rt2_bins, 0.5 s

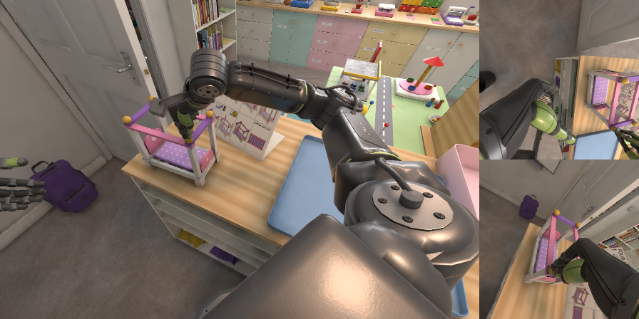R 489 -177 249, 1 -1 -100, 98 19 1, 0, tips 15 41 124, 23 49 125, 6 47 124, -10 41 60, -21 40 54. L 522 149 288, -19 -90 -40, -38 -31 87, 96, tips 15 12 123, 21 -106 124, 4 -106 125, -13 -107 122, -28 -104 102. Base. Head -37 49. Camera 83 -46 610, 52 -39 -76, -61 -80 0

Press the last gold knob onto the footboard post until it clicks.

0 128 128 141 128 128 128 255 128 132 127 127 126 128 128 128 127 128 128 128 128 128 128 128 128 128 128 128 128 0 128 128 128 128 128 128 128 128 128 128 128 128 128 128 128 128 128 128 128 128
